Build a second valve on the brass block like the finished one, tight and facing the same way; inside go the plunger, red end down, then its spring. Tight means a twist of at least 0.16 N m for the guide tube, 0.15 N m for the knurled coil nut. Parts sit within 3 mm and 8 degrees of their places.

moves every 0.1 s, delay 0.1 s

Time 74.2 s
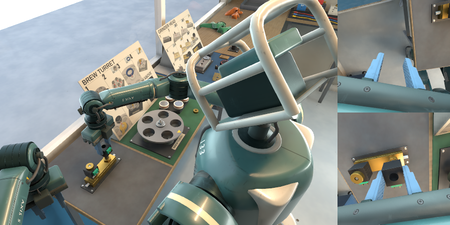C541 R443666390500600500546500589036e511617420 L426651324500600499580501561041e445607252

R501506500
R501505500
R500505500
R500505500
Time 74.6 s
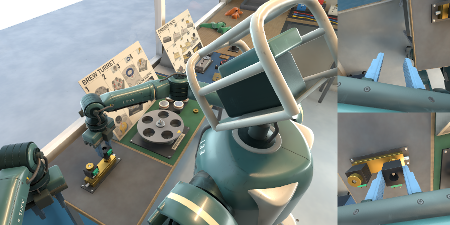C541 R443669390500600500546500589036e511618421 L426651324500600499580501561041e445607252

R500505500
R500505500
R500506500
R500506500
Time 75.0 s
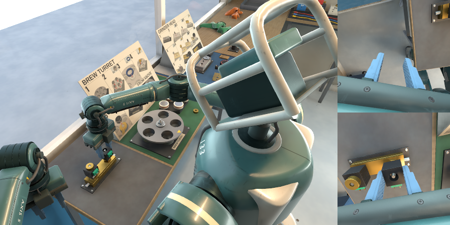C541 R443671390500600500546500589036e511619421 L426651324500600499580501561041e445607252

R500504500
R500503500
hold
hold
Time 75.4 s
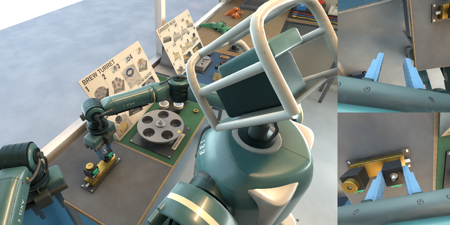C541 R443673390500600500546500589036e511620420 L426651324500600499580501561041e445607252

hold
R500499499500500500514
R500499499500500500513
R500500500
